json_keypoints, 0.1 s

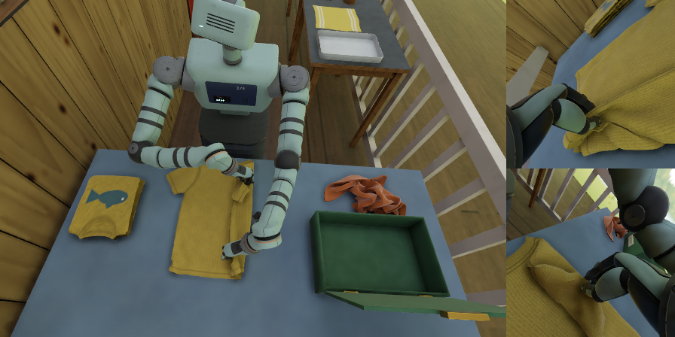R 401 70 846, 0 0 -100, -1 100 0, 0, tips 14 37 102, 18 48 105, 3 45 104. L 672 52 832, 0 0 -100, -32 95 0, 0, tips 14 -35 103, 18 -48 105, 3 -48 104. Base. Camera 875 85 1697, -53 2 -85, -5 100 5
{"right": {"points": [400.3, 70.5, 965.8, 400.7, 60.0, 845.9, 400.6, 80.0, 845.8], "thumb": [14.0, 37.1, 102.3], "index": [18.3, 48.4, 104.8], "middle": [3.2, 45.1, 103.5]}, "left": {"points": [672.5, 51.9, 952.2, 668.9, 61.6, 832.2, 675.4, 42.3, 832.1], "thumb": [13.8, -34.9, 102.9], "index": [17.9, -47.9, 105.0], "middle": [3.2, -47.9, 104.4]}, "base": [0.0, 0.0, 0.000]}

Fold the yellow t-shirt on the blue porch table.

{"right": {"points": [401.6, 76.3, 986.2, 402.0, 65.9, 866.2, 401.9, 85.9, 866.2], "thumb": [14.8, 49.0, 97.1], "index": [16.7, 38.4, 100.3], "middle": [3.6, 43.3, 102.4]}, "left": {"points": [672.9, 64.5, 966.9, 669.6, 73.7, 846.8, 676.2, 54.2, 846.9], "thumb": [14.5, -49.1, 96.8], "index": [17.1, -37.0, 100.7], "middle": [3.5, -43.5, 102.5]}, "base": [0.0, -0.1, 0.000]}
